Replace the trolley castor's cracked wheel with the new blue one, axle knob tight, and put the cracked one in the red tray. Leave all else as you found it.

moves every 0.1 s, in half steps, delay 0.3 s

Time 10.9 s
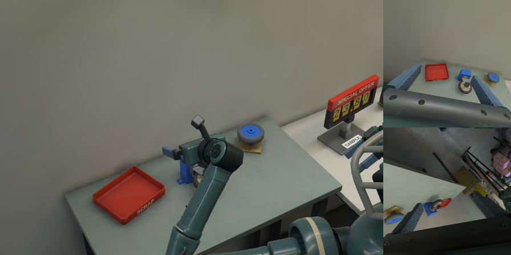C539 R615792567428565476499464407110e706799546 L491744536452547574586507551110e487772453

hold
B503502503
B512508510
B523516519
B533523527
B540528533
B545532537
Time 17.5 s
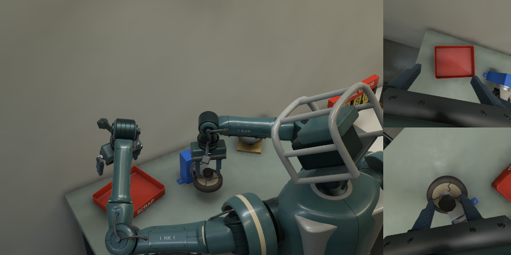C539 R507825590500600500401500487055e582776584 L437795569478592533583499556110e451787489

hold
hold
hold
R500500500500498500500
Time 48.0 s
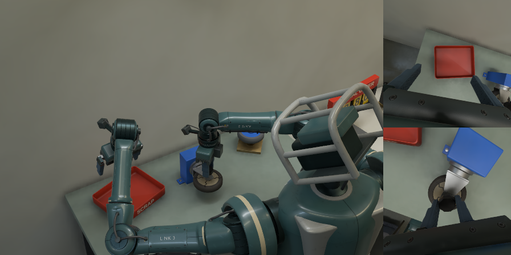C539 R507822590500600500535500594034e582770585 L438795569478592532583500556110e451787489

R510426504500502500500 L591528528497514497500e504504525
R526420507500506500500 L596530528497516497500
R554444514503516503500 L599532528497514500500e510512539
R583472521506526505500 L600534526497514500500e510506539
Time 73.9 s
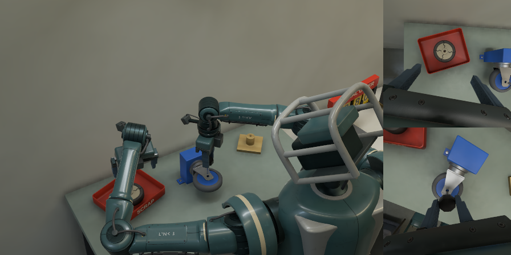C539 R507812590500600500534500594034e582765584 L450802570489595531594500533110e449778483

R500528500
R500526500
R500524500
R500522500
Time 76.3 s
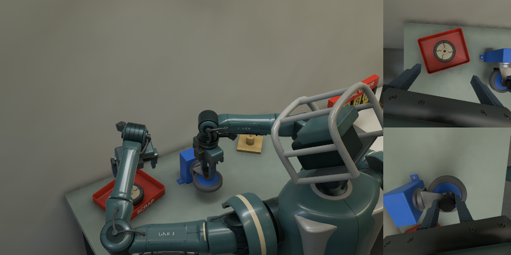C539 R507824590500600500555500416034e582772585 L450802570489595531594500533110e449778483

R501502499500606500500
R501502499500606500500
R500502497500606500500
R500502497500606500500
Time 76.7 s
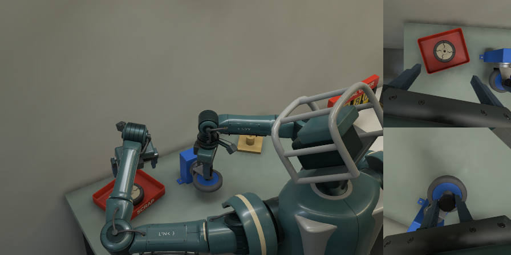C539 R507824590500600500466500406034e582773584 L450802570489595531594500533110e449778483

R500500497500606500500
R501500499500606500500
R501500499500606500500
R501500499500606500500
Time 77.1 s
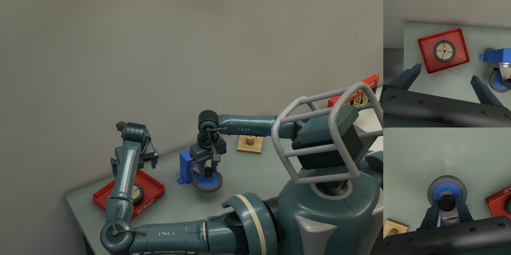C539 R507824590500600500409500460034e582774584 L450802570489595531594500533110e449778483

R500500497500606500500e497512497
R500500497500606500500
R500500497500602500500
R501500499500578500500
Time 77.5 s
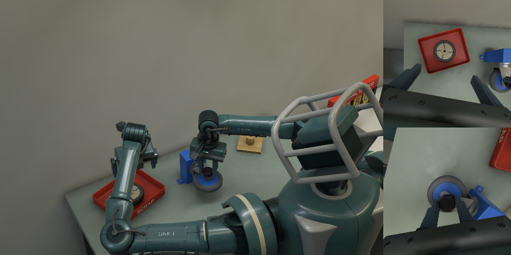C539 R507824590500600500408500539034e582774584 L450802570489595531594500533110e449778483

R501500499500550500500
R501500499500524500500
hold
hold
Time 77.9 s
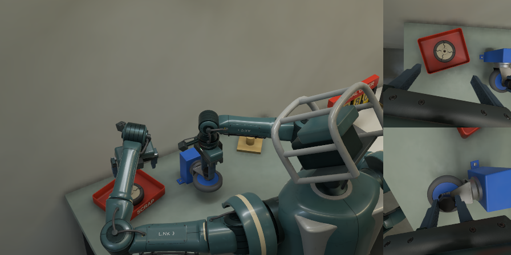C539 R507824590500600500456500590034e582776584 L450802570489595531594500533110e449778483

R500500497500496500511
R500500497500486500500
R500498500500450500500
R501498501500412500500
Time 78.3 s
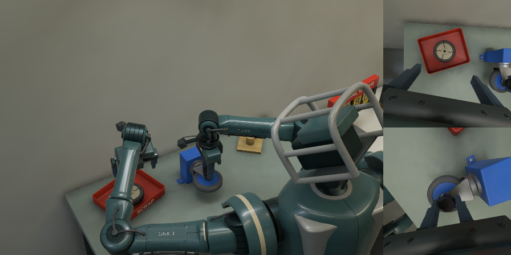C539 R507824590500600500466500594034e582777584 L450802570489595531594500533110e449778483

R500500500500396500500
R500500500500394500500
R500500500500394500500
R499500501500394500500
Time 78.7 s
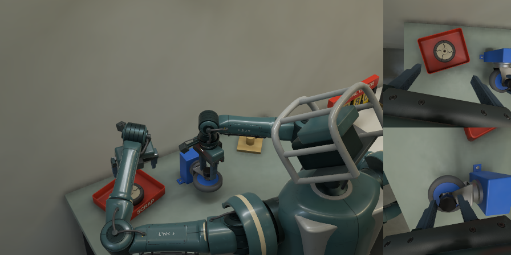C539 R507824590500600500434500575045e582776584 L450802570489595531594500533110e449778483

R500500500500394500500
R500500500499394501500
R500500500499392501500
R500500500500392500500
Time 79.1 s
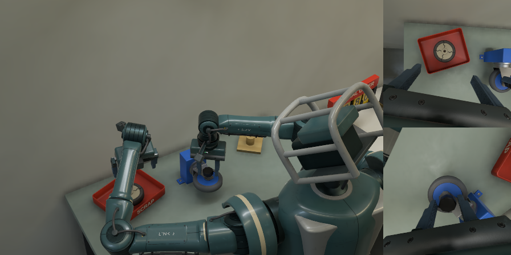C539 R507824590500600500400500503045e582774584 L450802570489595531594500533110e449778483

R500500500500394500500
R500498500500394500500
R500500500501394501500
R500500500499394501500
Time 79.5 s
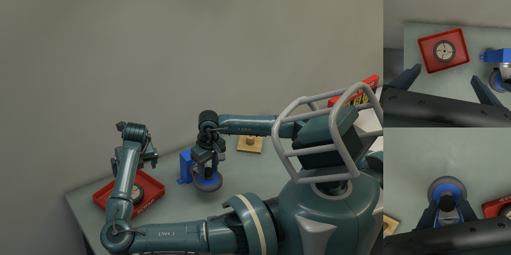C539 R507824590500600499422500437045e582773584 L450802570489595531594500533110e449778483

R500500500500394500500
R500500500500394500500
R500500500500392500500
R500500500500394500500
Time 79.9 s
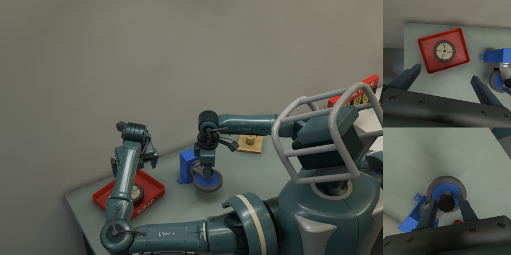C539 R507824590500600500503500400045e582772585 L450802570489595531594500533110e449778483

R500500500500394500500e503506500
R500500500500392500500
R500500500500394500500
R500500500500394500500
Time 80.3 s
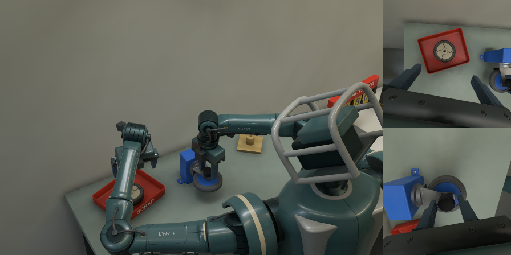C539 R507824590500600500575500434045e582772585 L450802570489595531594500533110e449778483

R500500500500394500500
R500500500500394500500
R500500500500394500500
R500500500500398500500
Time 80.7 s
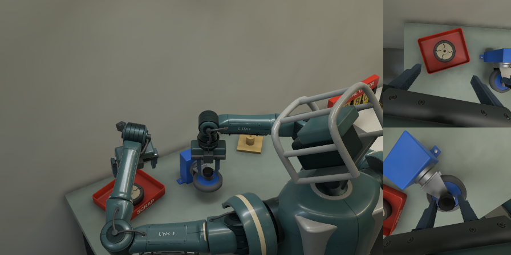C539 R507824590500600501600500500045e582772585 L450802570489595531594500533110e449778483

R500500500500422500500
R500500500500450500500
R500500500500476500500
hold
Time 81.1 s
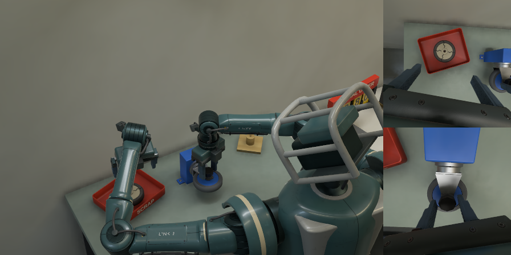C539 R507824590500600501562500578045e582771585 L450802570489595531594500533110e449778483

hold
R500500500499504499478
R500500500499514499500
R500500500500550500500
